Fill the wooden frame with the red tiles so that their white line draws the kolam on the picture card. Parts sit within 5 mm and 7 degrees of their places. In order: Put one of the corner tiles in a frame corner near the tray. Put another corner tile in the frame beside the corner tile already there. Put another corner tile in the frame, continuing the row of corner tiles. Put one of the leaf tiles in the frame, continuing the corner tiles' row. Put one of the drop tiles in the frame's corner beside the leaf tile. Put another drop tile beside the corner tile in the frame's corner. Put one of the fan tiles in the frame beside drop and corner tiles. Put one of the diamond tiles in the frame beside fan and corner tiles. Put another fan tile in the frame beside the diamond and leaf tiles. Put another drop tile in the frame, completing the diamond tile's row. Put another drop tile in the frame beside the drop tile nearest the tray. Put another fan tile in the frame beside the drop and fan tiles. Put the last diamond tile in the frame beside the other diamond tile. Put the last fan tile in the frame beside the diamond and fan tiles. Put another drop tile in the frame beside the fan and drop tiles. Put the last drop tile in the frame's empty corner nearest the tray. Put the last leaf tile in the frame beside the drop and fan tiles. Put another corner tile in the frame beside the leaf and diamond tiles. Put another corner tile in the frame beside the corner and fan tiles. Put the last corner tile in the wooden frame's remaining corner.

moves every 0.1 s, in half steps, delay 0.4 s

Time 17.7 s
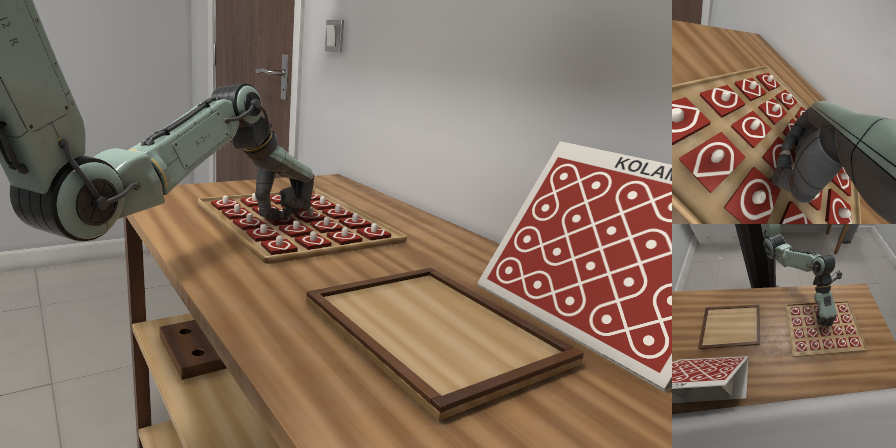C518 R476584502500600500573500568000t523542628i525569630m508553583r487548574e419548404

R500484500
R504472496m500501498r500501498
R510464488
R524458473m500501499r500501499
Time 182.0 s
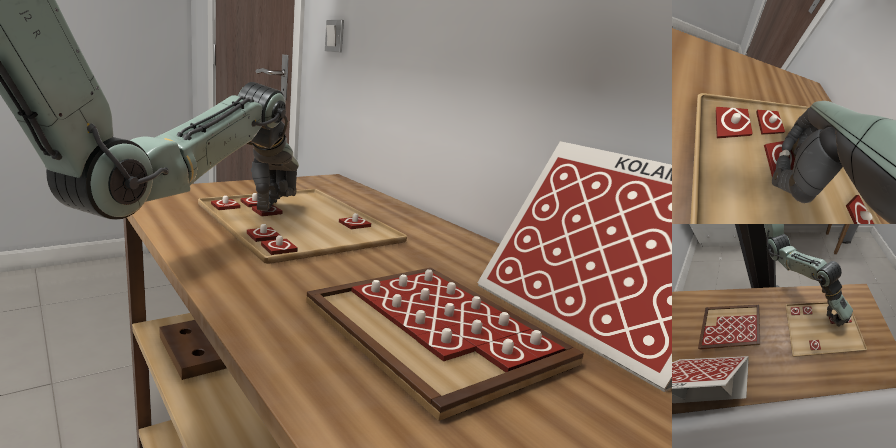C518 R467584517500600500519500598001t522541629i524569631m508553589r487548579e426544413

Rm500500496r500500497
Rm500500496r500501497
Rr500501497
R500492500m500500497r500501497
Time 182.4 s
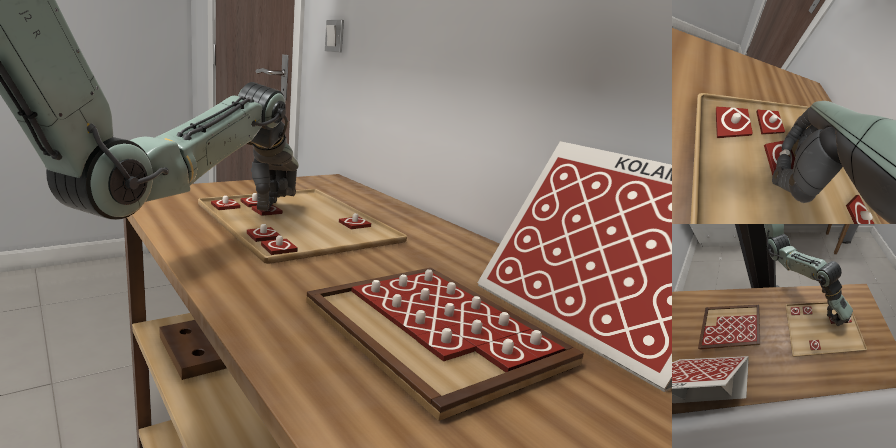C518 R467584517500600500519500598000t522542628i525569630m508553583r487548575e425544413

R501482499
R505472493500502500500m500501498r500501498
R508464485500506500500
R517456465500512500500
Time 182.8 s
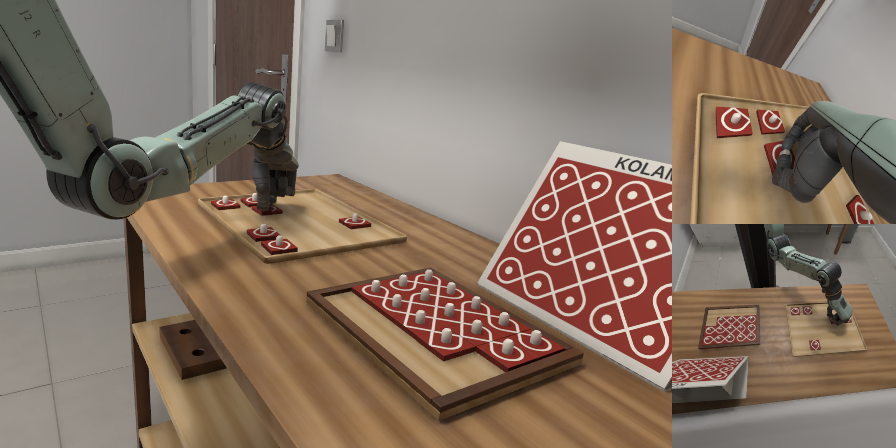C518 R467584517500600500519500598000t522542628i525568630m508553579r487549571e426544413

R528454445500518500500m500500499r500501499
R537462425499526501500
R545468413499530501500
R550476406499532501500
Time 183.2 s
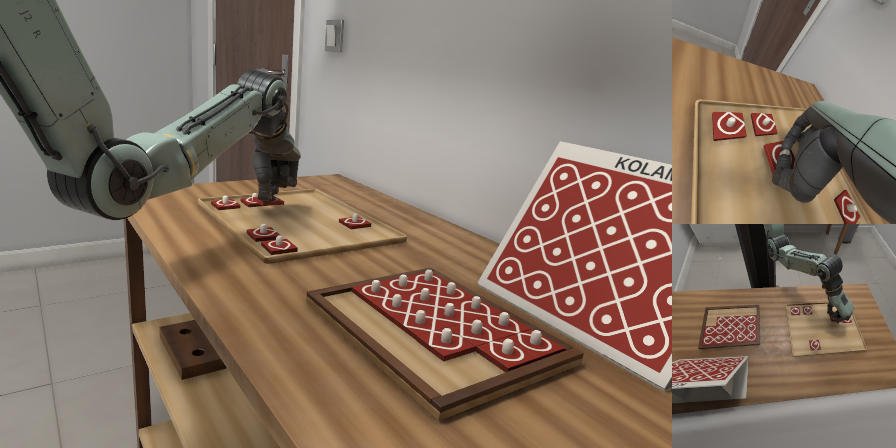C518 R469577515500600500523500597000t522542628i525568630m508554576r487550568e426544413

R550482406499532501500
R552488406497532500500
R552492406497532500500
R552496403497532500500
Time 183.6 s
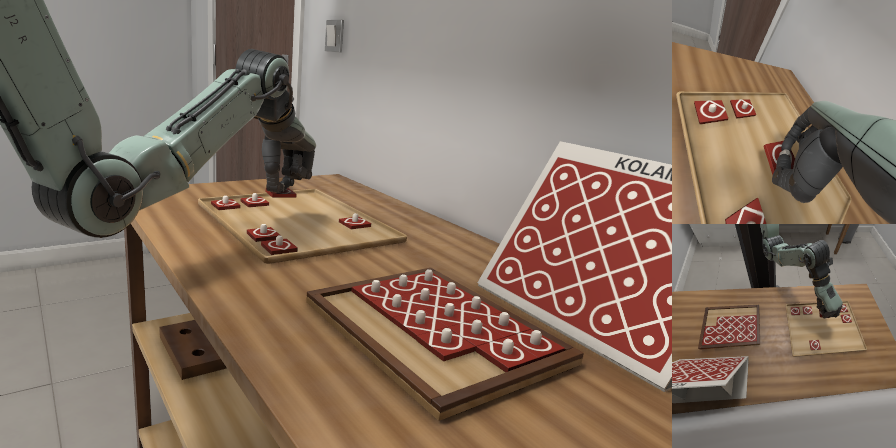C518 R477568498500600501541499591000t522542628i525568630m508554576r487551568e425547405

R552498403497530500500
R552498406499530499500
R551500405499532499500
R552502403497532500500
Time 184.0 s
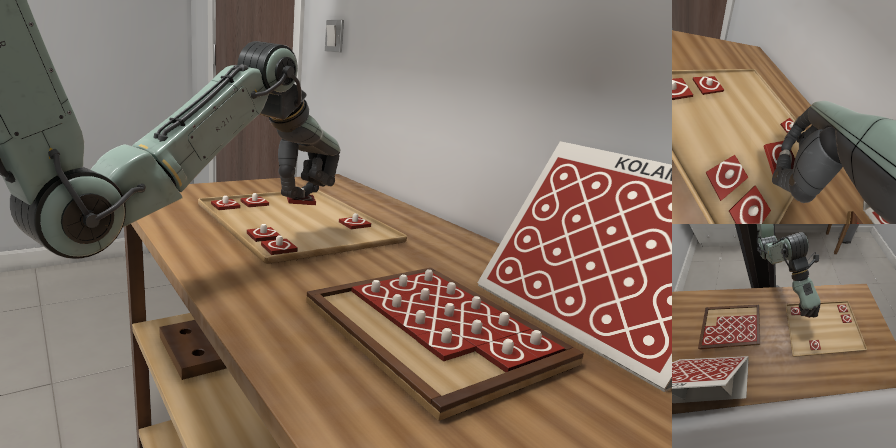C518 R488566477499600501562500578000t522542628i525568630m508554575r487551568e423550396

R552504403497532500500
R552502406497530500500
R552504406497530500500
R552506403499530499500
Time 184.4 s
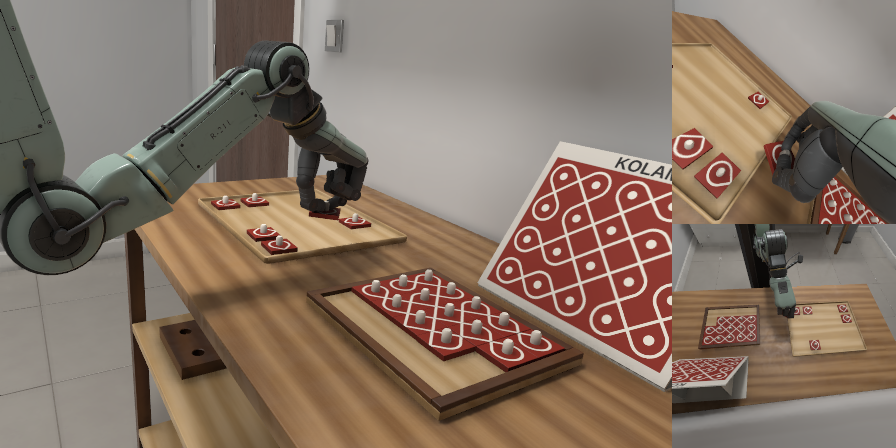C518 R500565456500600501579499562000t522542628i525568630m508554575r487551568e421552388

R552506403499532499500
R552504403497532500500
R551506405497530500500
R551508405499530499500
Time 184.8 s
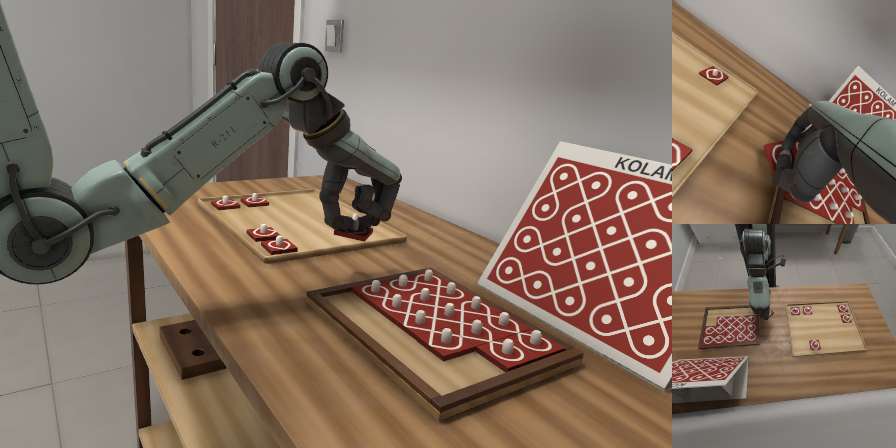C518 R511566435499600501591500542000t522542628i525568630m508554575r487551568e421552384

R551506405499532499500
R551506402497532500500
R551508402497532500500
R551512405499532499500
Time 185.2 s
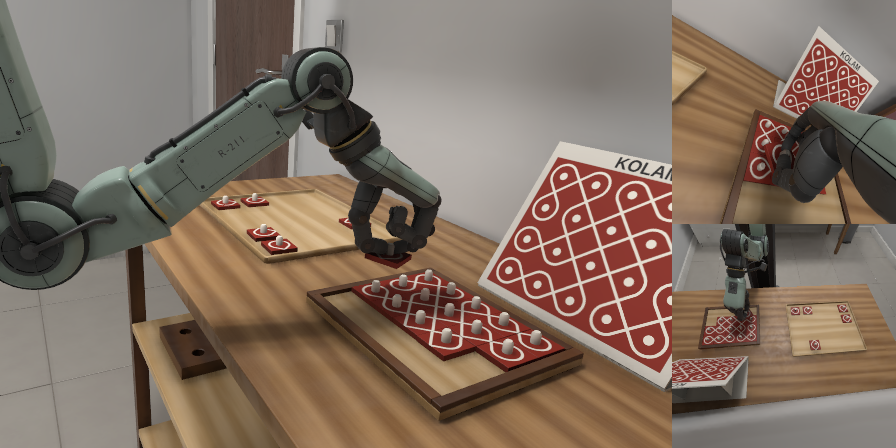C518 R522567414499600501598500520000t522542628i525568630m508554575r487551568e422552381

R548514407499532499500
R540516420497526500500
R531520436496520498500
R522522459497514497500
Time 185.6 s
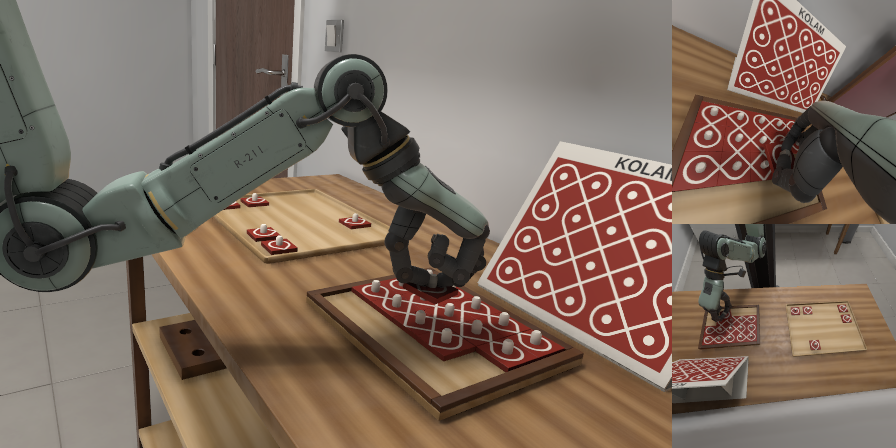C518 R533569393499600501600501496000t522542628i525568630m508554575r487551568e427551378

R509522478499508499500
R503514492
R501508499
hold
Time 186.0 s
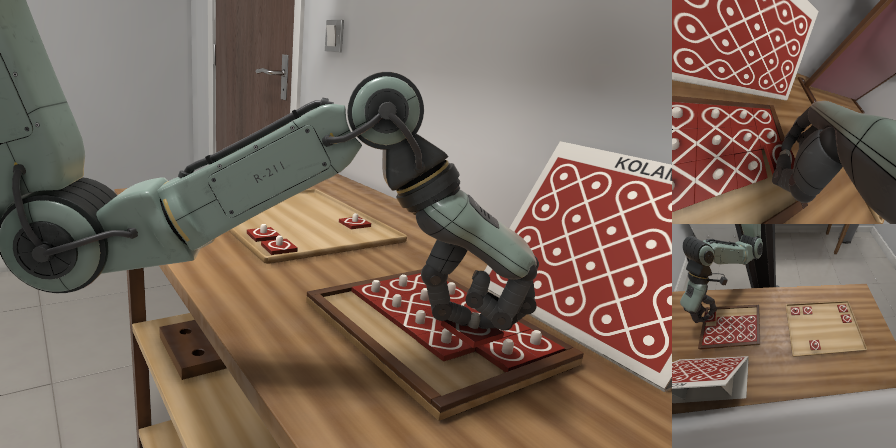C518 R541573377499600500598501479000t522542628i525568630m508554575r487551568e432550376

R500502500
hold
hold
hold
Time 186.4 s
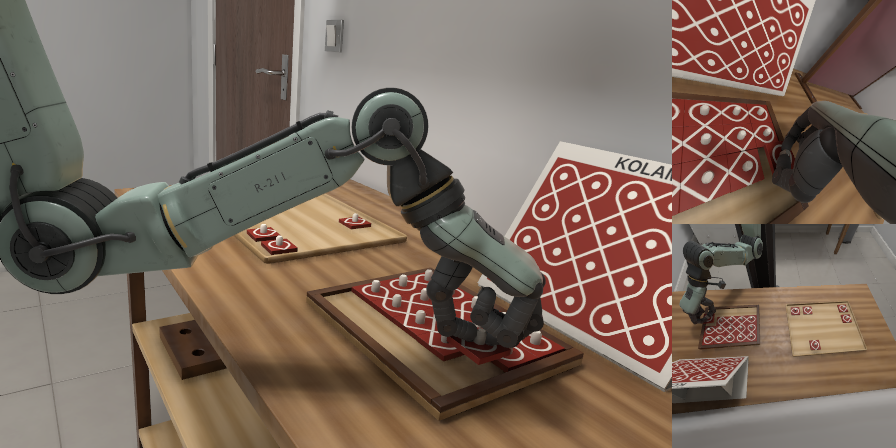C518 R542576375500600500597500477000t522542628i525568630m508554575r487551568e432550375

R499510501493502493500
R499520501489504485500t501504499i500495497
R497522503492504488500
R497518503495502494500
R499512501
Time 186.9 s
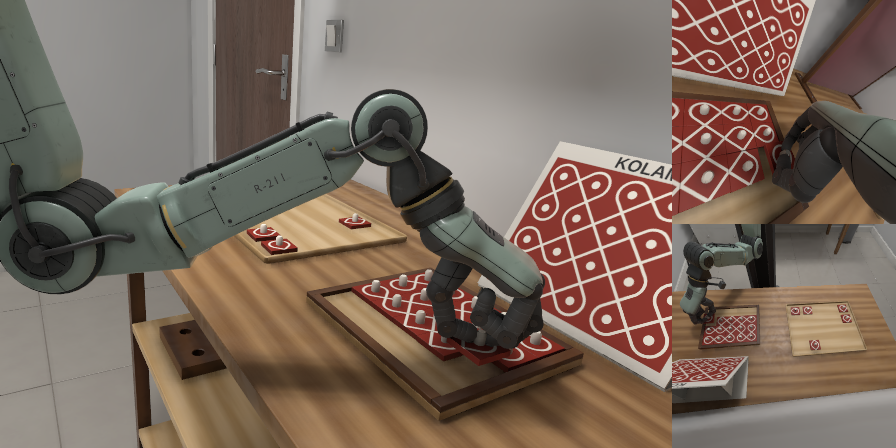C518 R542576375501600499597499476000t522542628i525568630m508554575r487551567e432550375

R499506501501500501500
R501504501506500503500
R503506500507500505500
R503508500506500503500
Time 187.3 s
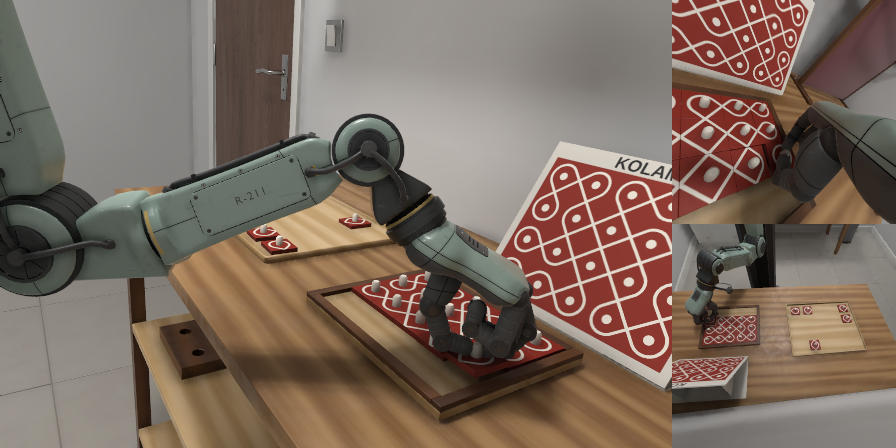C518 R542580375508599493596491474000t523542628i525568630m508554575r487551567e426552376

R504506502
hold
hold
hold
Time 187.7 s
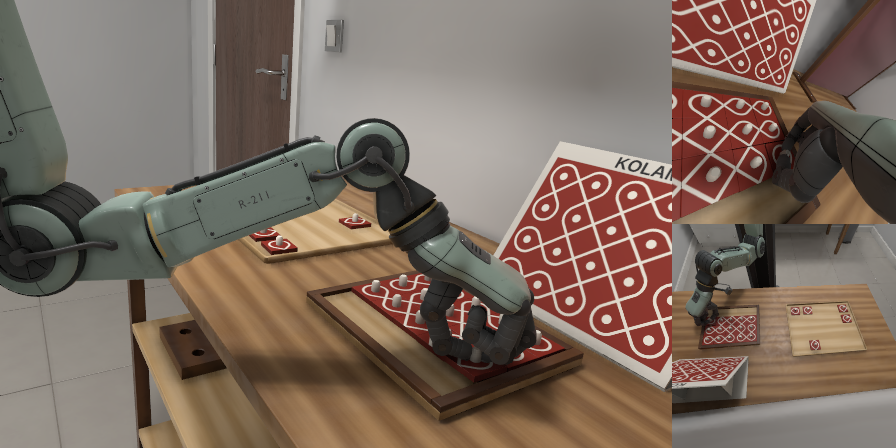C518 R542582376505600497596494474000t523542628i525568630m508554575r487551567e427551376

R500502500501500501500t501502500i501497499
Rt500501500i500499500
Rt500499500i500501500
hold
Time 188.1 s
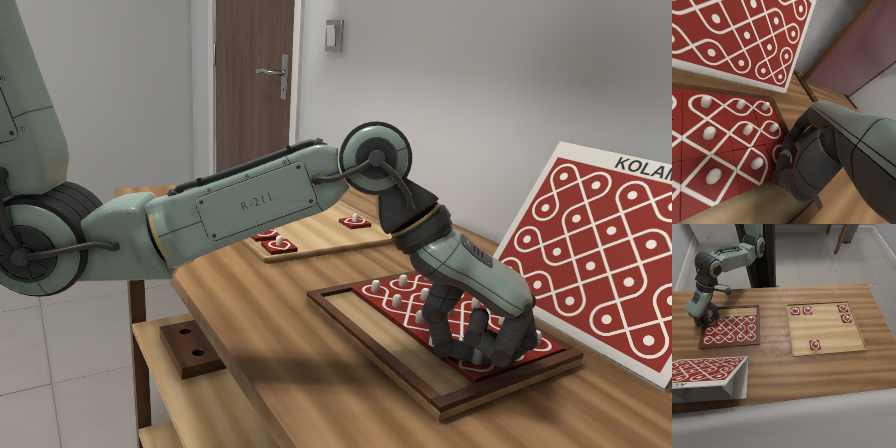C518 R543582376505600498596494474000t523542628i525568630m508554575r487551567e427551376

Rt500499500i500501500
Rt500498500i500501500
Rt500497500i499503500
Rt500496500
Ri499503500
hold
R500496500i500501500
R500488500t500499501i500502500m500499514r500497512
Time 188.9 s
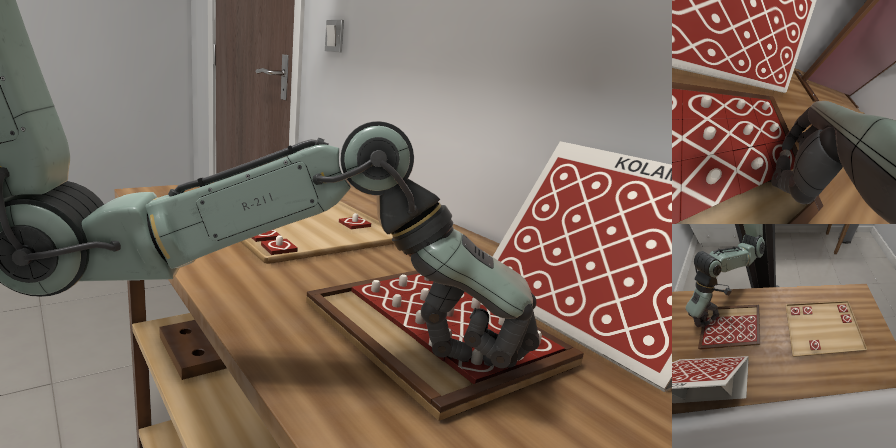C518 R543582376505600498596495474003t522540628i524571630m508554575r487551567e428551376

R500478503500498500500t500500501i500499500
R495468507500496500500t500503499i500497499m500500509r500499508
R485464522500490503500t500500501i500501500m499500503r500500503
R470466541500482503500t500501501i500501501
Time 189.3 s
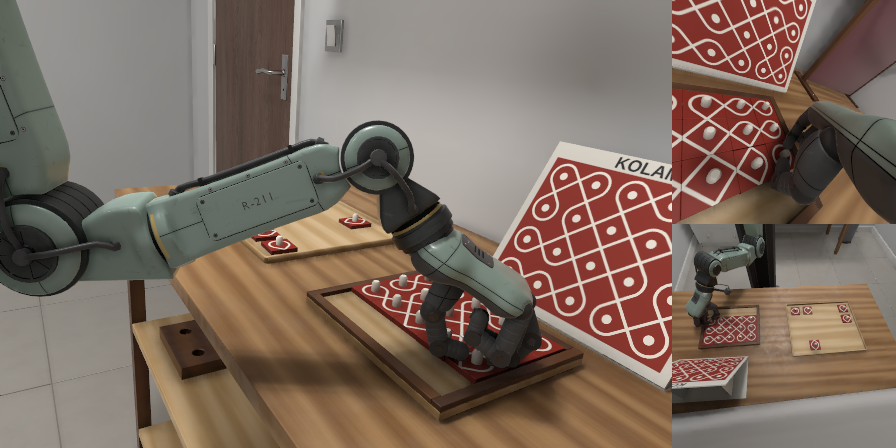C518 R543582376504600498596495474008t522537628i524574630m508554576r487551568e428551376

R456472559500474503500t500500501
R446480574501468504500
R441488581501464504500
R441494584501464504500
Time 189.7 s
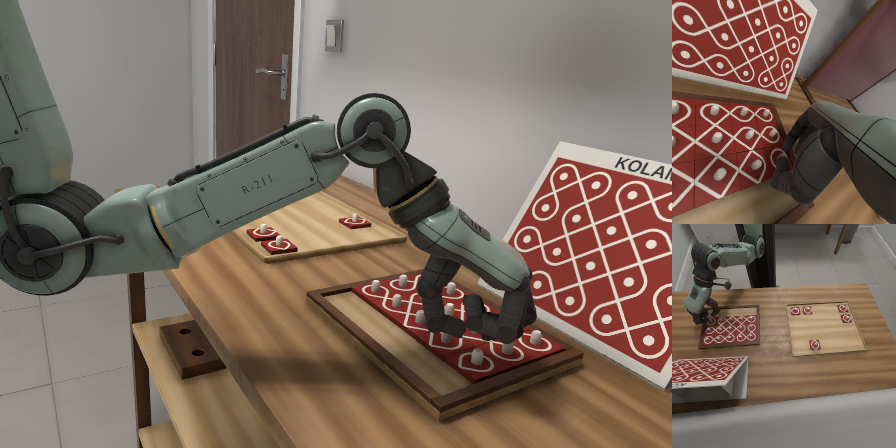C518 R540575380504600498598496480006t522538629i524573630m508552589r487548579e428551376

R440498585501466504500
R440500585501466504500
R438502584503466503500
R438500584503468503500
